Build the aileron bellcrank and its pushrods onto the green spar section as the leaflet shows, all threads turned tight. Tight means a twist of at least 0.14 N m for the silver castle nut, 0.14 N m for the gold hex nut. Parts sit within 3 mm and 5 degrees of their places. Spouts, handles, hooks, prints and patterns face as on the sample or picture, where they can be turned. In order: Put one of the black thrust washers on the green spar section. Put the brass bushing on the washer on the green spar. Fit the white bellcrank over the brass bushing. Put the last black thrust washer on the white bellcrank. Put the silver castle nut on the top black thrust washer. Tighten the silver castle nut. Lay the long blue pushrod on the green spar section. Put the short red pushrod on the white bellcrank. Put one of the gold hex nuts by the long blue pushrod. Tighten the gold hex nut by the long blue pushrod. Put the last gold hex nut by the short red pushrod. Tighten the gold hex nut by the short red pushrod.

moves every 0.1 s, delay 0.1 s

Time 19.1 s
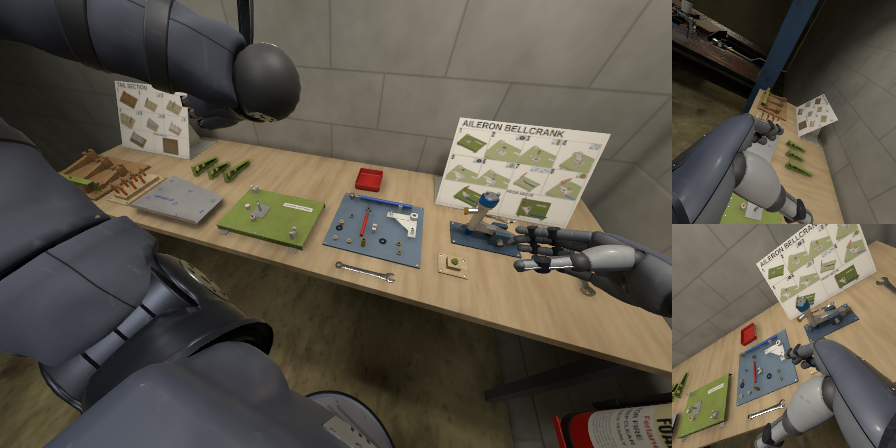C546 R571566302422543545560529575096t515488623i521606624m504606625r487607622l472604602e622589205 L451534365492541591600501508096t515512623i521394624m504394625r487393622l472396602e414489295 E538546

hold
R500497500 L500497500
R500491500e500491500 L500491500e500491500
R500483500e500482500 L500483500e500482500
R500476499e500477501 L500476499e500478499
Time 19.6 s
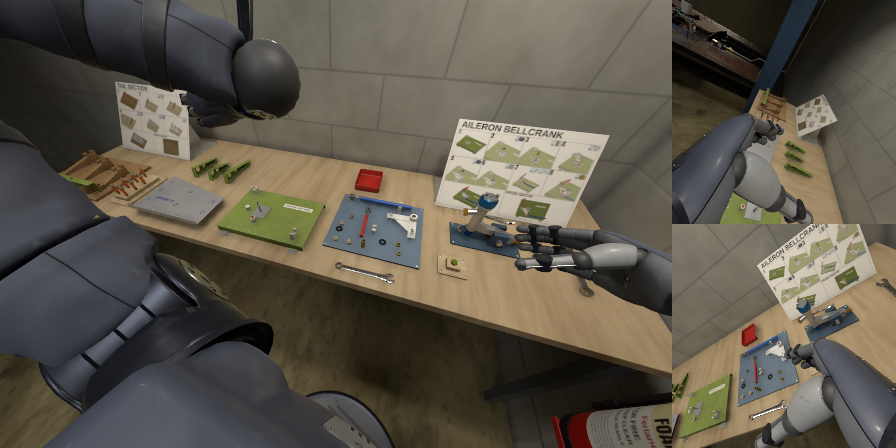C546 R571566303422543545560529575096t515488623i521606624m504606625r487607622l472604602e622589205 L451533365492541591600501508096t515512623i521394624m504394625r487393622l472396602e414489295 E538546

R500474499e501477502 L499474499e499479498
R500476500e501477502 L500476500e499479498
R499480500e500480500 L500480500e500480500
R500482500e499481499 L500482500e500480501
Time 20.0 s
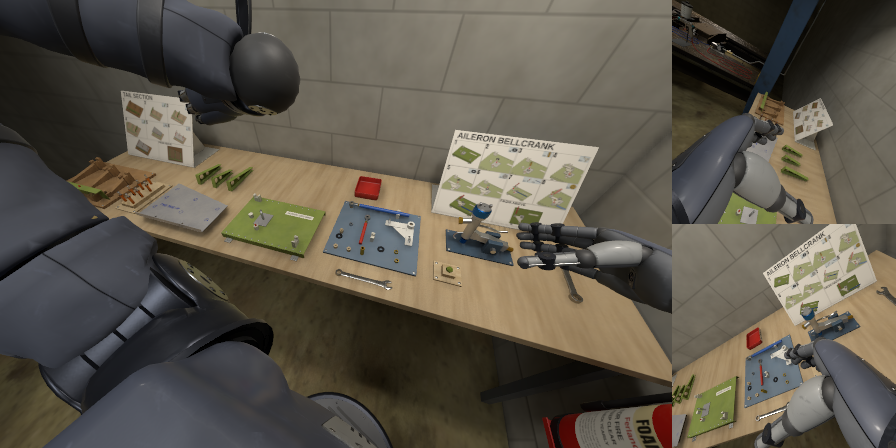C546 R571564302422543545560529575096t515488623i521606624m504606625r487607622l472604602e623588206 L451532365492541591600501508096t515512623i521394624m504394625r487393622l472396602e414489294 E538546

R500485500e498483497 L500485500e501480503
R500492500e499490497 Le501487504
hold
hold
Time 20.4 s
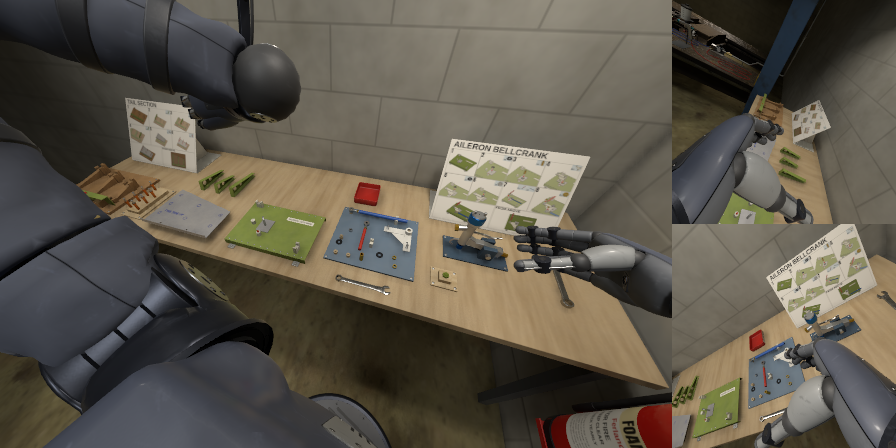C546 R571566302422543545560529575096t515488623i521606624m504606625r487607622l472604602e622589205 L451534365492541591600501508096t515512623i521394624m504394625r487393622l472396602e414489296 E538546

hold
hold
hold
B500500507
R500500500 L500499500 B500500519
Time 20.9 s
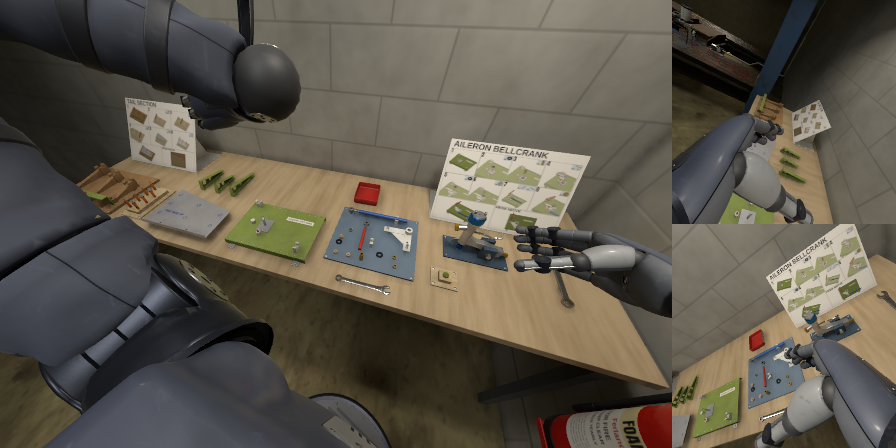C546 R571566302422543545560529575096t515488623i521606624m504606625r487607622l472604602e622589206 L451534365492541591600501508096t515512623i521394624m504394625r487393622l472396602e413489295 E538546

R499500501 B500500535
L497500500 B500500548
B500500559
B500500566
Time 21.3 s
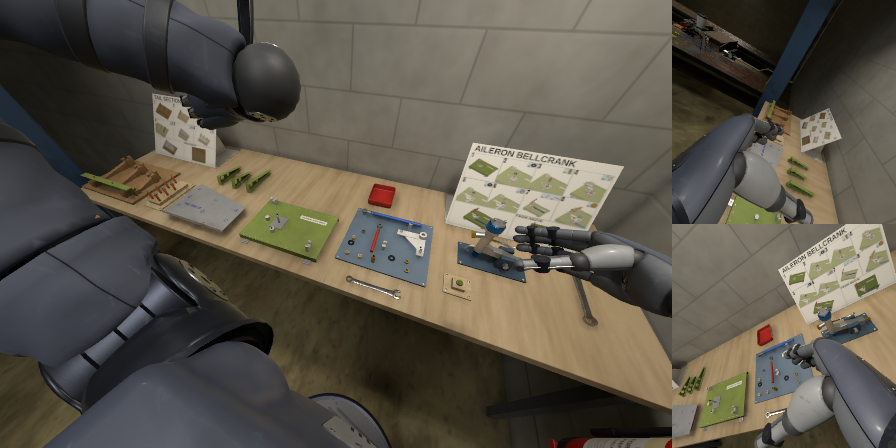C546 R571566303422543545560529575096t515488623i521606624m504606625r487607622l472604602e622589208 L451534364492541591600501508096t515512623i521394624m504394625r487393622l472396602e411489293 E538546

R499500500 B500500572
B500500574
B500500573
L499500500 B500500568
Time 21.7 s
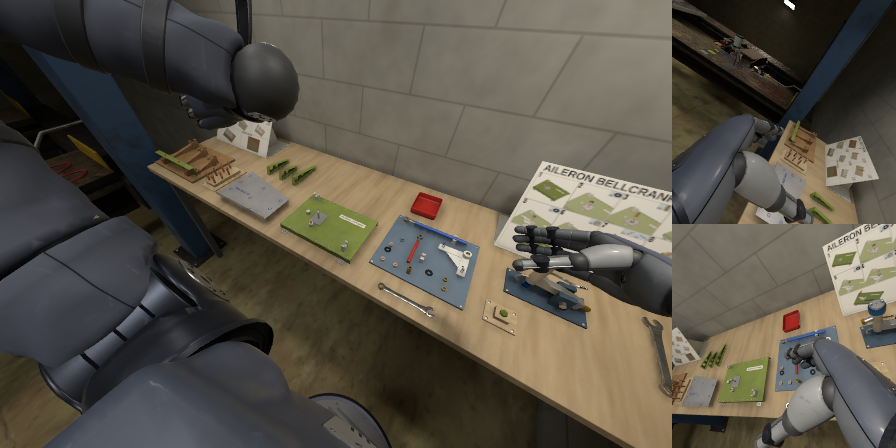C546 R571566303422543545560529575096t515488623i521606624m504606625r487607622l472604602e622589209 L451534364492541591600501508096t515512623i521394624m504394625r487393622l472396602e411489293 E538546

B500500560
B500500550
L502499499 B500500538
B500500525
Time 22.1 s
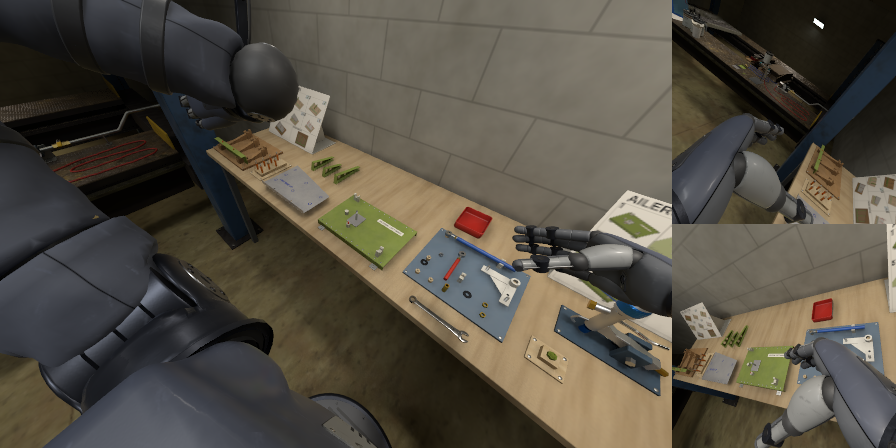C546 R571566303422543545560529575096t515488623i521606624m504606625r487607622l472604602e622589207 L451534364492541591600501508096t515512623i521394624m504394625r487393622l472396602e413489294 E538546

R502500499 B501500510
L502500500 B507500501
B519500499
B534500500
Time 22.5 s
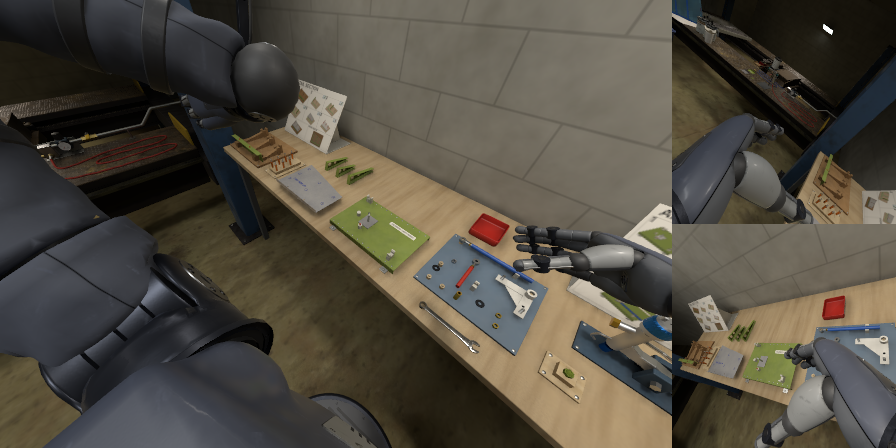C546 R571566303422543546560529575096t515488623i521606624m504606625r487607622l472604602e624589207 L451534365492541591600501508096t515512623i521394624m504394625r487393622l472396602e415489297 E538546

R504502504 B546500500
B554500500
B560500500
R500500500 B562500500
